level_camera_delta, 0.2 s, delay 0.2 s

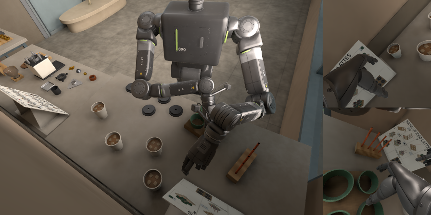R 190 739 454, -1 100 0, 23 0 -97, 96, tips 15 -9 124, 24 103 125, 7 103 125, -10 40 66, -21 39 59. L 73 638 245, 0 100 0, 72 0 69, 96, tips 15 9 124, 24 -103 125, 6 -103 126, -10 -41 66, -21 -39 59. Base. Camera 847, -7 78 62, 100 9 0

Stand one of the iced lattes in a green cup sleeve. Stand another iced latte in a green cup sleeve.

R401483493500500500500t500500500i500500500m500501500r500500500l500500499 L395513481499501499500t500500500i500500500m500500500r500500500l500500499 B500500500
